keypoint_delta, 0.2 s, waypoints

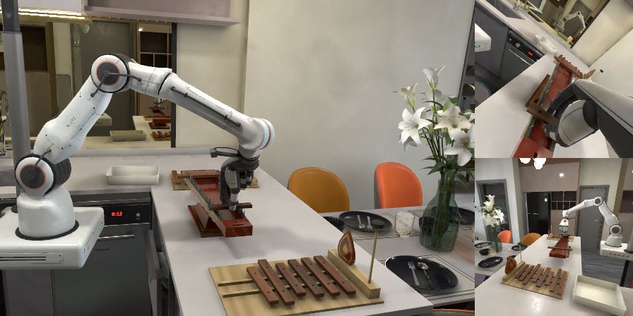R 0 445 1190, -1 100 2, -28 -2 96, 19, tips 22 46 176, 34 87 178, 9 87 177, -14 61 80, -31 60 72. Base. Camera 589, 1 24 97, 100 -5 0

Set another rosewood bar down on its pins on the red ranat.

R501505499494500516502500489t502523492i498487496m499488495r500500499l501499501 B499500500
